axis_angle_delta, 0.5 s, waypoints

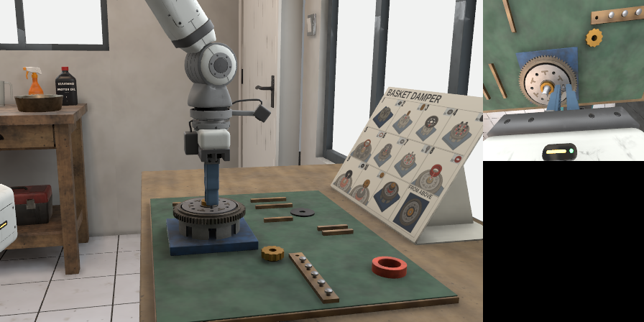R 487 221 922, 0 0 -100, 17 -99 0, 10. Base. Camera 522 -593 1155, 2 98 -21, 100 -2 0

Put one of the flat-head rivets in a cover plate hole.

position: 0.0 0.0 -0.5; rotation: 0.03 0.17 0.98 0.5; gripper: 0.0
base: 0.0 0.0 0.0
